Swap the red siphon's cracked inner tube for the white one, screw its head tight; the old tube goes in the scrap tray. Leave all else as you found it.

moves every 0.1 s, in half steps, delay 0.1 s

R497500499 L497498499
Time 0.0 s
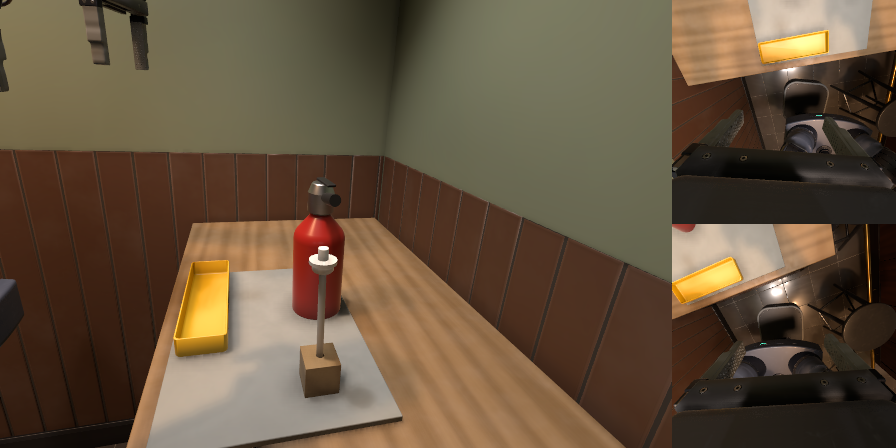C519 R417505331500600500502500400110e359466283 L412495412500600500502500400110e341468423

B505501500
B518503500
B534506500
B544508501
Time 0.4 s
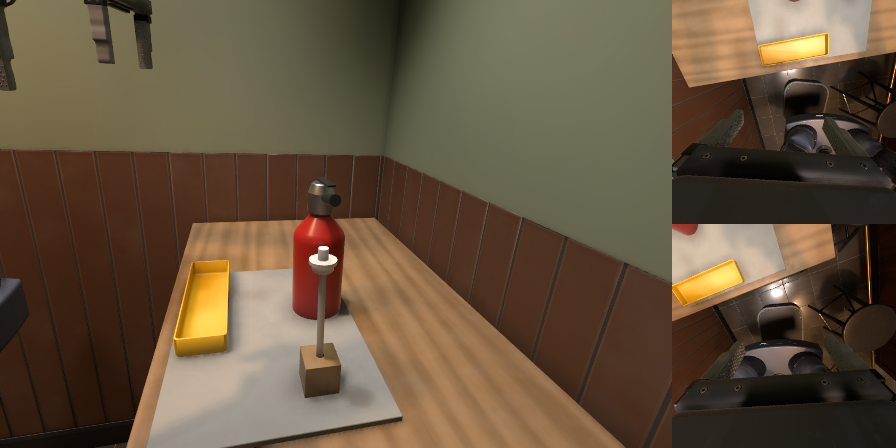C519 R420504331500600500502500400110e362466283 L415495413500600500502500400110e344468424

B547508501
B542507501
B530505500
B513502500
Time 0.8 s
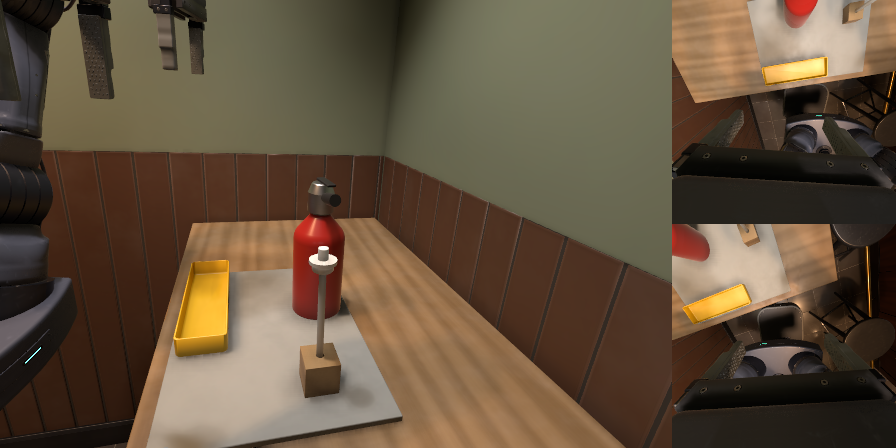C519 R442505336499600500502500400110e381466287 L437496417499600500502500400110e363468427

hold
hold
hold
hold
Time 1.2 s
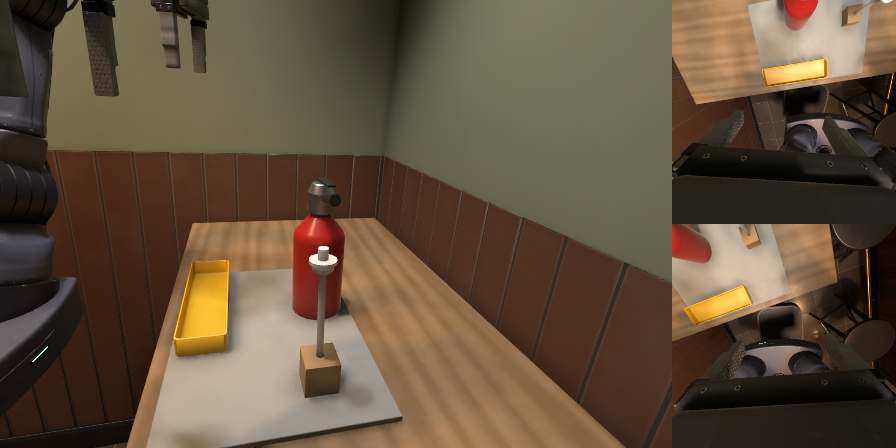C519 R441504336500600500502500400110e384466287 L436495417500600500502500400110e365468428

hold
R497498499
L495498498
hold
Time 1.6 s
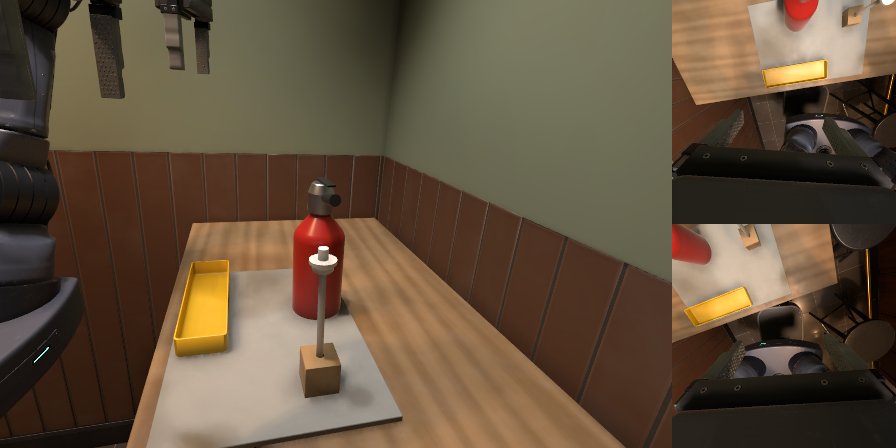C519 R442505336500600500502500400110e384466288 L437495418500600500502500400110e366468428

hold
R505510509504494496500 L506506499499504498500
R511522521512486489500 L517516498500508496500
R523542542520478478500 L534530496501514493500
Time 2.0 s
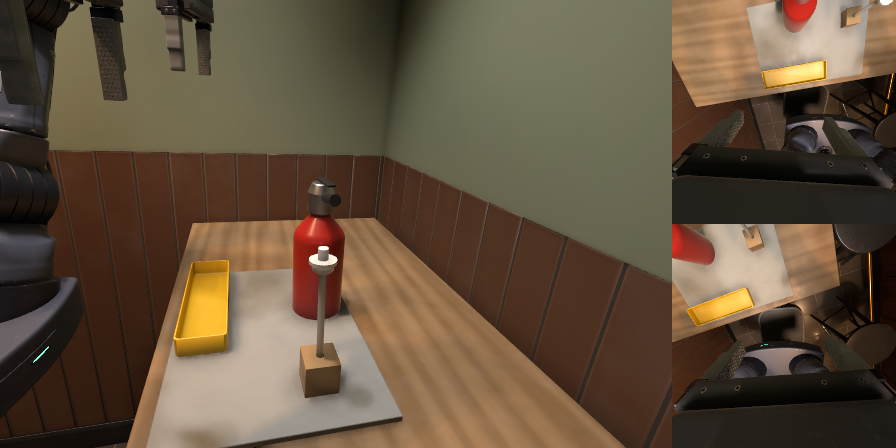C519 R443506337502600502505502400110e384466287 L438496417501600500500500400110e366468428

R535560561529470469500 L551542494501520488500
R544572574534466465500 L564548494502528486500
R547578579536468461500 L571550493502534486500
R549580583537472459500 L575550493504536485500
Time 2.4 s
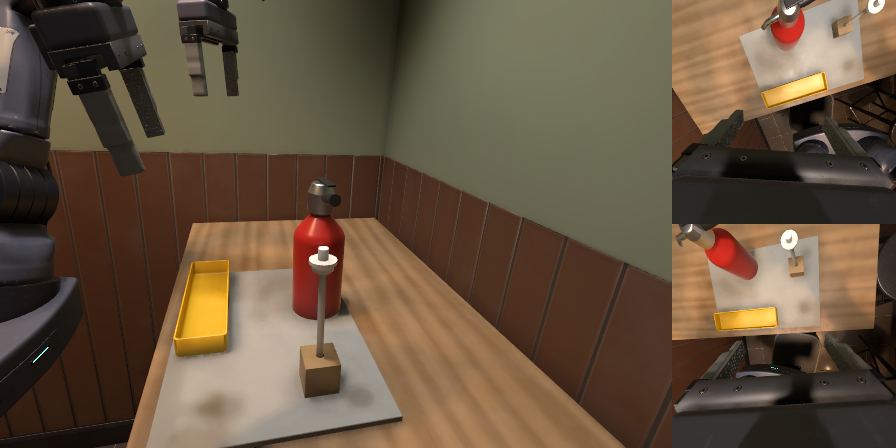C519 R450518349518596522526517405110e382466284 L448504417508600500486501401110e370468427

R548576581535478458500 L577546492504540485461
R548578581531482455500 L580540493506546486500
R550578580529484456500 L582534494508550489500
R546576578525488456500 L580526493509552495500
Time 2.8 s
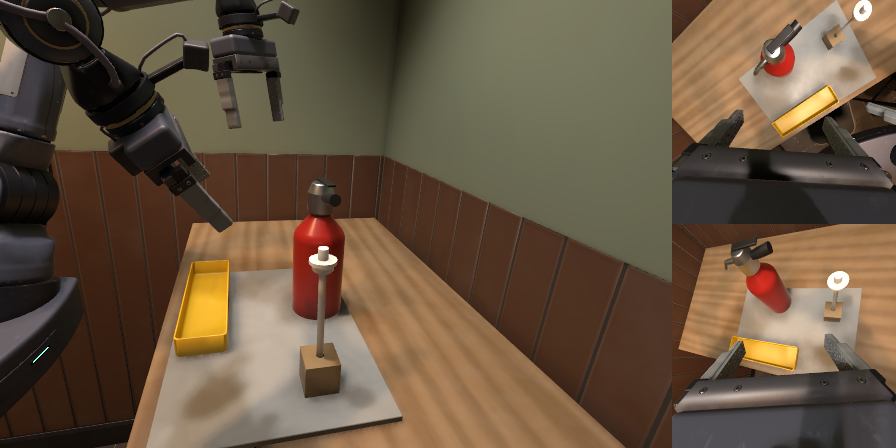C519 R461535367539578549549527417110e386467285 L466515415517599499458506410110e379469426

R545576576522492455500 L579526492510554502500
R539574577519494453500 L573530490509552509500
R534572572516496452500e545528647 L565536492507546514500
R528570569510500448500e541546661 L556544492507538519500
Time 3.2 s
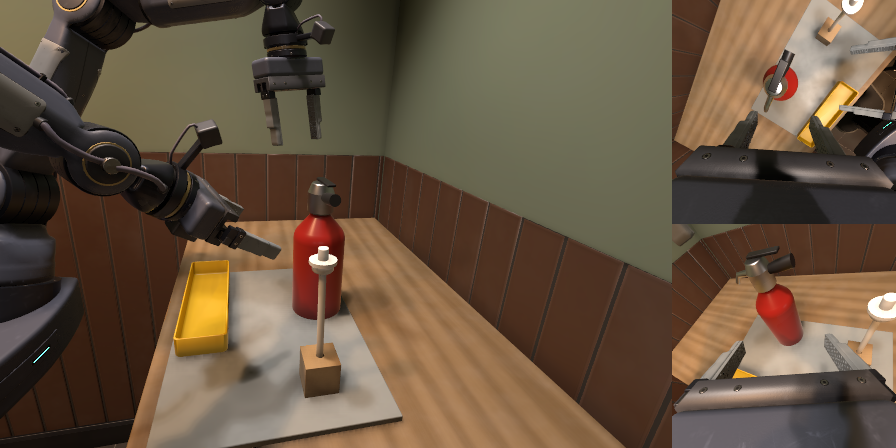C519 R472553385558551564564520426110e398470301 L485522413513599499423509436071e397474423

R525564559506504450500e534560655 L545544491505528518500
R515546544503504461500 L529534492503518514500
R506526526501504475500 L516520496500510509500
R500512509500502487500 L504508496
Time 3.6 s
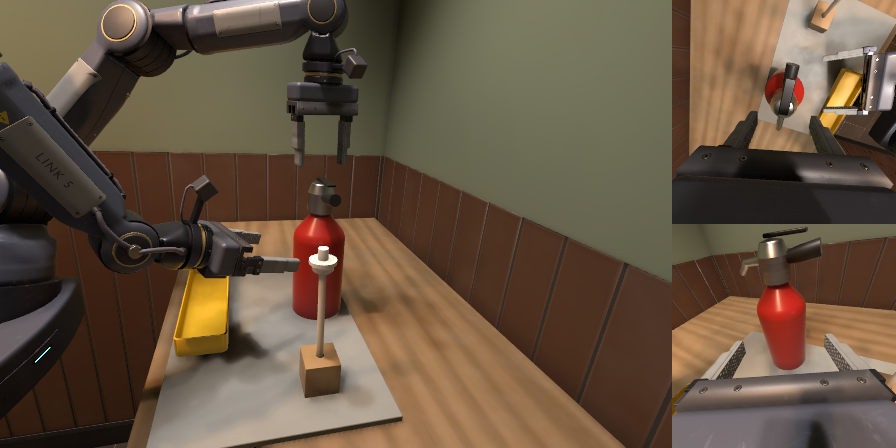C519 R477565397571528564566503425110e404480331 L494531413501600500412501452071e415484419

R498504501
hold
hold
hold
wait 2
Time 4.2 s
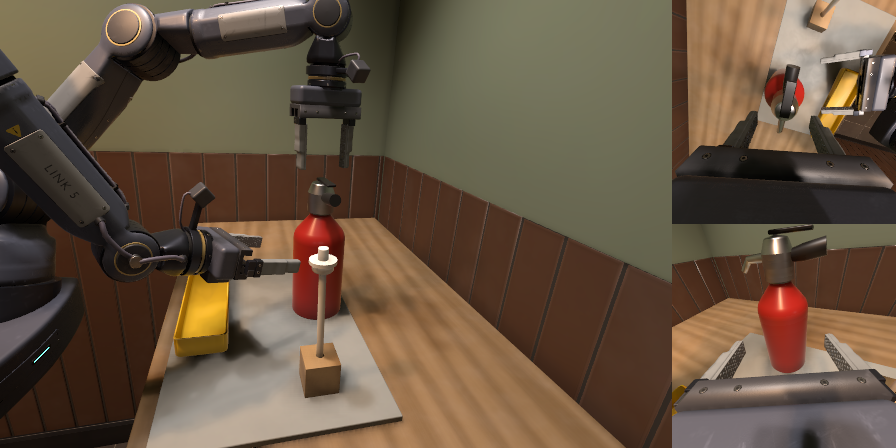C519 R477566397573526564566500425110e405483336 L494531412500600499412500453071e417485418

R496498497 L497496495
hold
hold
hold
R509504509 L495512498
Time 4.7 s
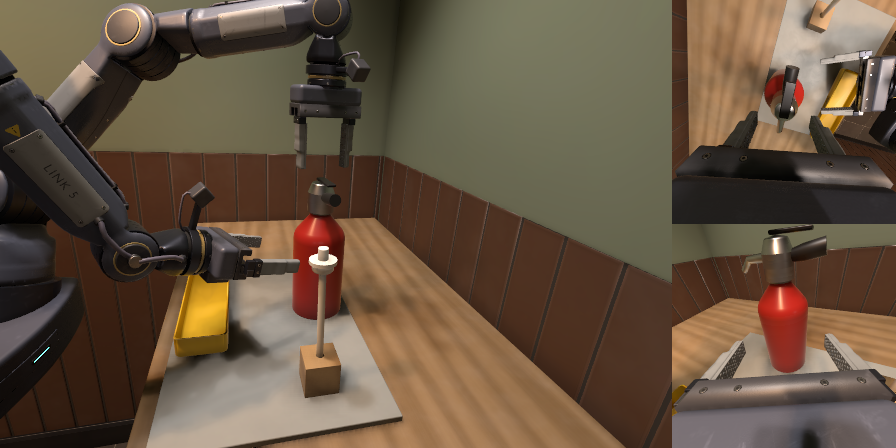C519 R477566397573526564566500425110e405483336 L494531412500600499412500453071e417485418

R524510521 L495528498
R540518536 L496544500
R551520544 L497554499502500499500
R555518546 L496558497
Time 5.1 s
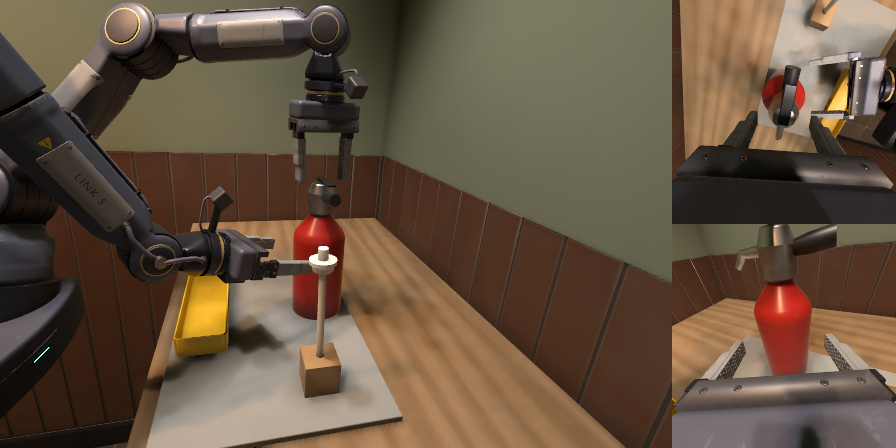C519 R484569403573526564566500425110e408487339 L494539412500600500412500453071e416485419

R552512545 L496552497
R545508540 L496534497
R537504533500500500472 L498518496500500500466
R522502520 L498506496
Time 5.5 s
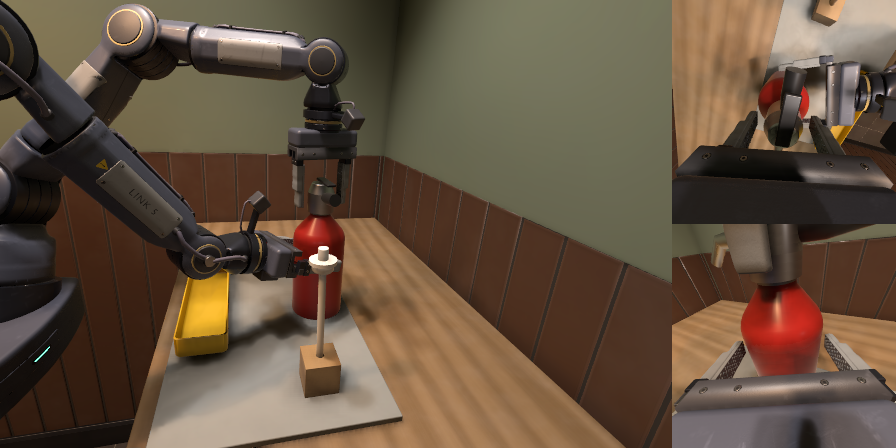C519 R495572413573526564566500425110e414495344 L494548412500600500412500453071e415485421

R511498508
hold
hold
hold
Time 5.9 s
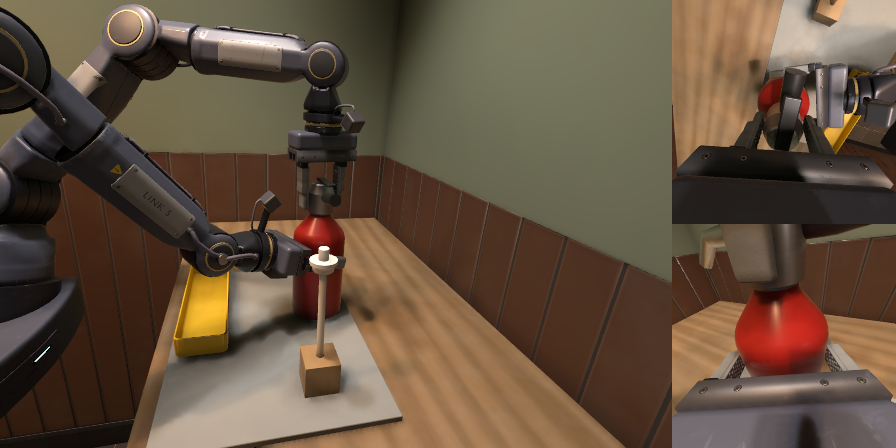C519 R497573415573526564566500425094e415498345 L494549412500600500412500453048e415485421

hold
hold
hold
hold
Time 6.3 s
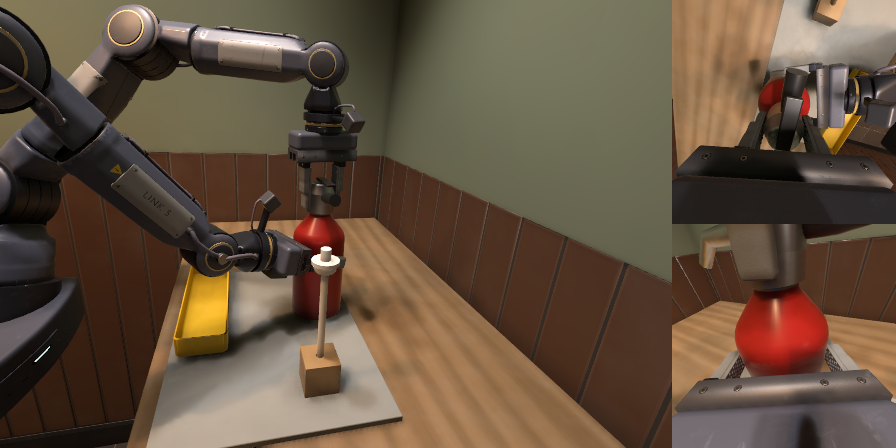C519 R497573415573526564566500425094e415498345 L494549412500600500412500453047e416485421

hold
L496498497500486500500
L496498497500472500500
L498498496500454500500
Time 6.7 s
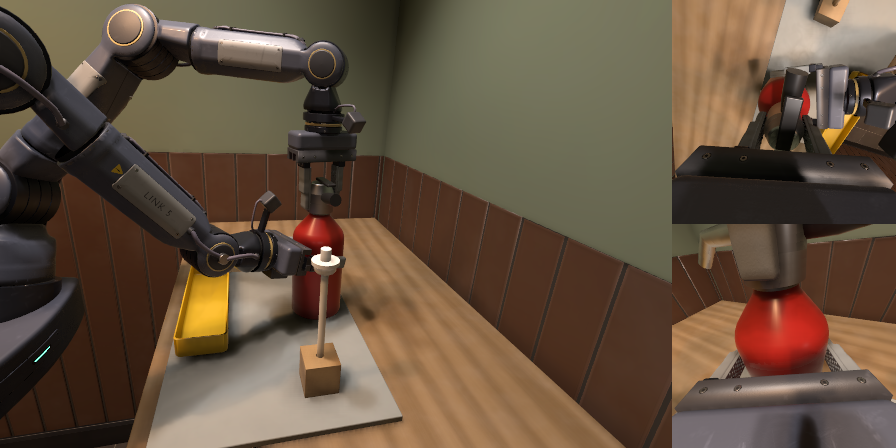C519 R497573415572526565567500426093e416498345 L494549412500600500414500448047e415485421

L498498501500442500500
L498498501500426500500
L497498499500412500500
L497498499500398500500
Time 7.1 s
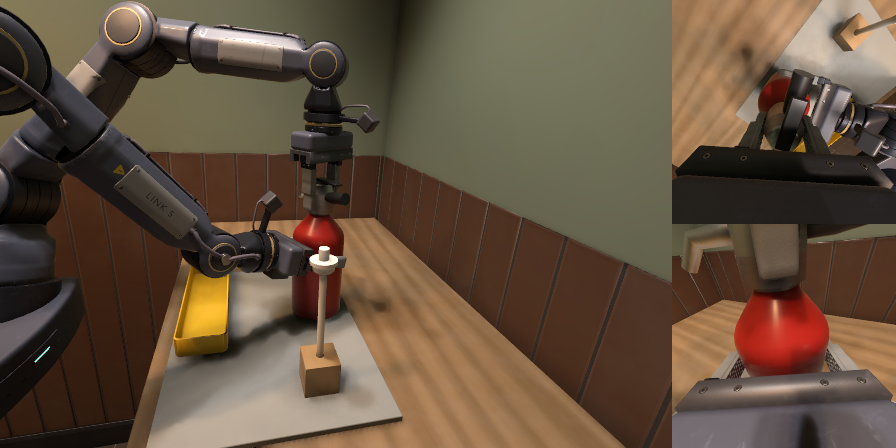C519 R497573415571526566568500427092e416498344 L494549412500600500437500423047e415485419

L499498498500396500500
L499498498500412500500
L498498496500436500516
L498498496500464500500
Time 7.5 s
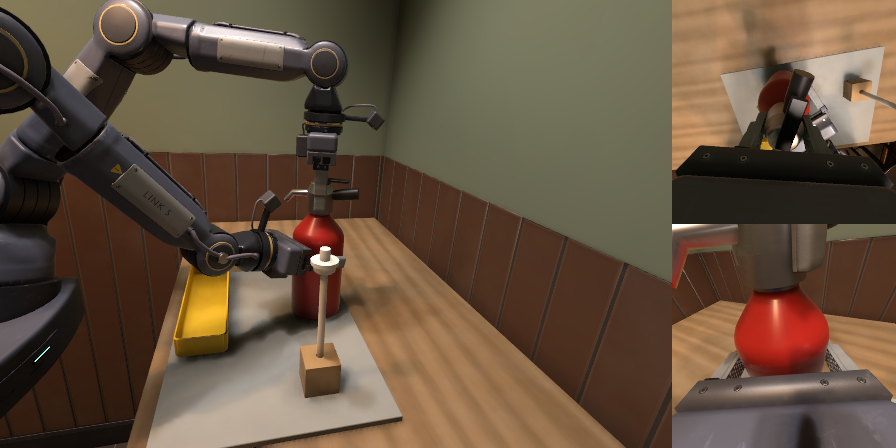C519 R497573415572526564566500425092e415498345 L494549412500600500507500400047e415484416

hold
L497498499500498500500
hold
hold
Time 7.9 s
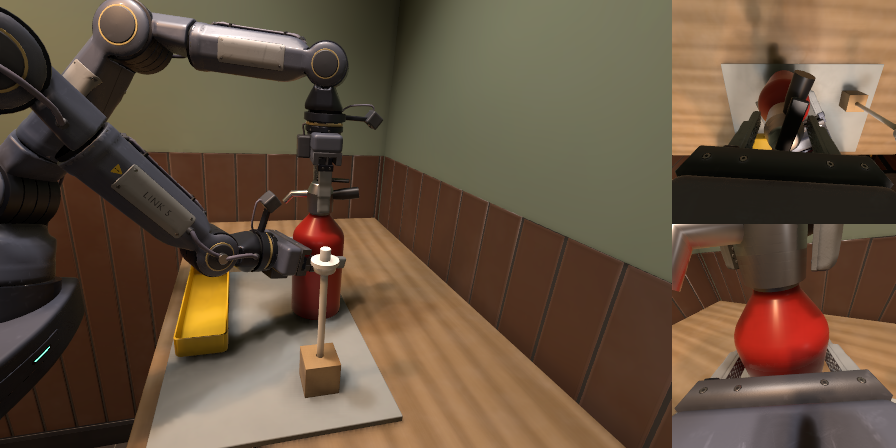C519 R497573415573526564566500425092e415498345 L494549412500600500518500402063e415484415

L498492496
L498470496
L496444497
L493430504503500501500
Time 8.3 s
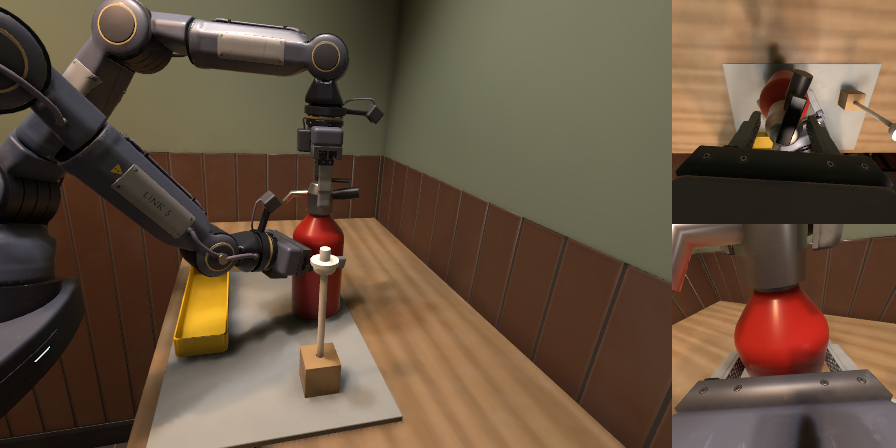C519 R497573415573526564566500425092e415498345 L494545412500600500518500402063e415483415

L488430513506500504460
L475456531513500509460
L465484547517500512460
L466498544517500512460
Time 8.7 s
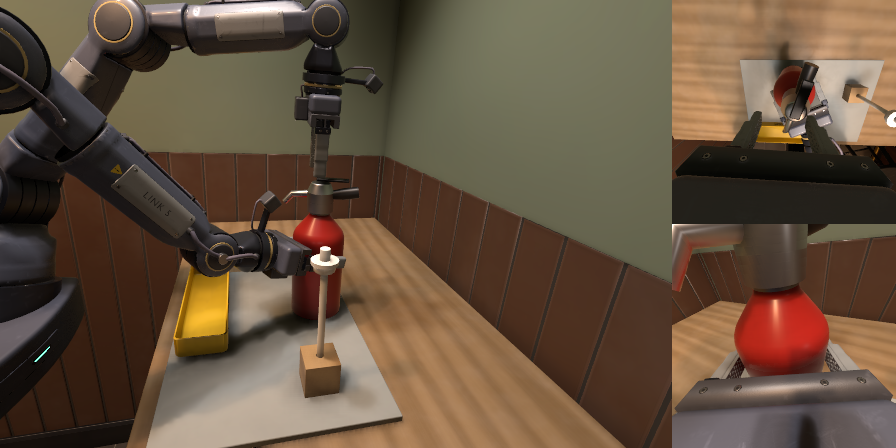C519 R497573415573526564566500425092e415498345 L490534417495600506518507402053e415483414

L474500533513500509460
L487500513507500505469
L495498503
L497498499502500499500
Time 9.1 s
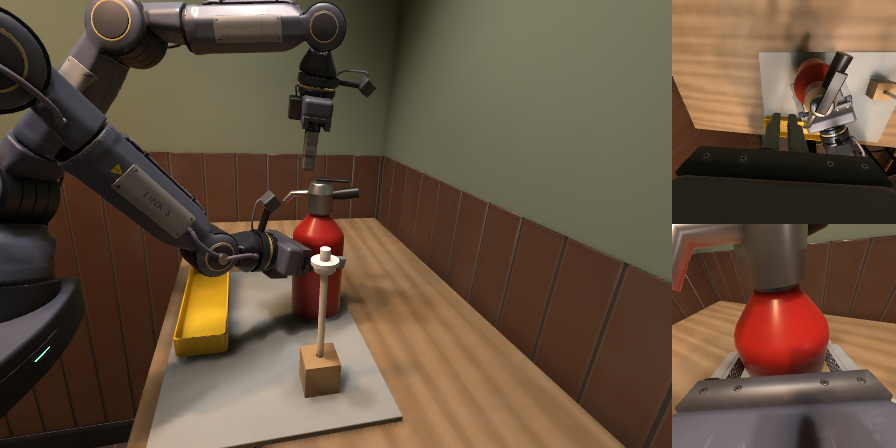C519 R497573415573526564566500425092e415498345 L486534423490599514517515403010e414482414

hold
hold
hold
L498522496500502500500
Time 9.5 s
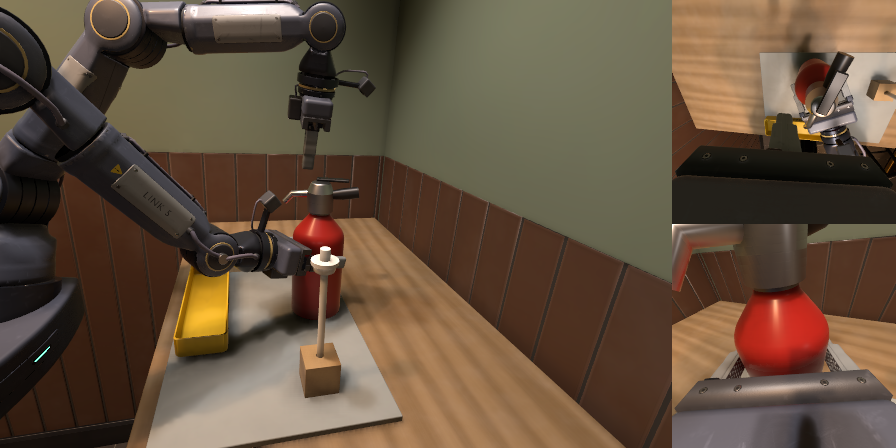C519 R497573415573526564566500425092e415498345 L486534423490598514517516403000e413482414

L498548496500504500500
L486556489496508504500
L473546478491512509500
L465530457482518513500
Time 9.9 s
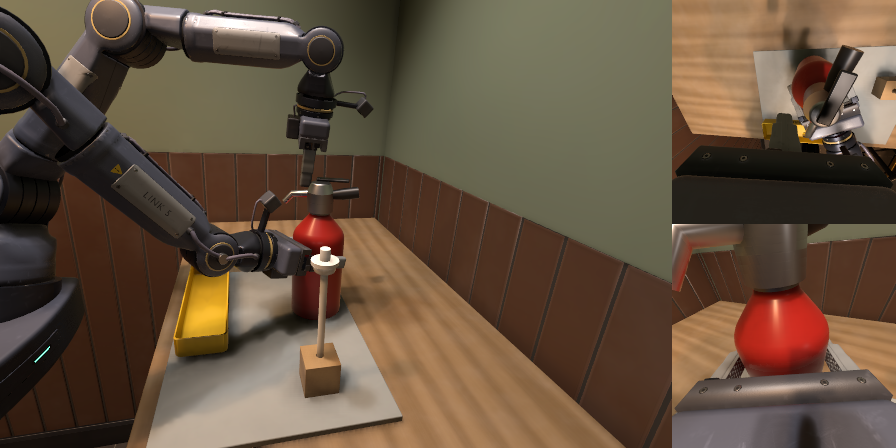C519 R497573415573526564566500425092e415498345 L486542423489599514514515402000e413482415

L468514436473522514500
L489502416466524504500
L518498403462526492500
L564498414467528474500
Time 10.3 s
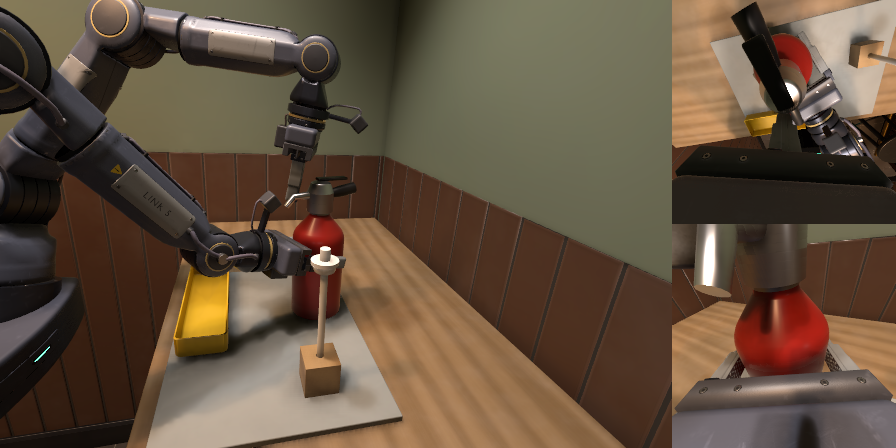C519 R497573415573526564566500425092e415498345 L481546408484599495495494400000e412481416

L598498446479528459500
L612496499501528453500
L601496554521528458500
L557496599538528474500
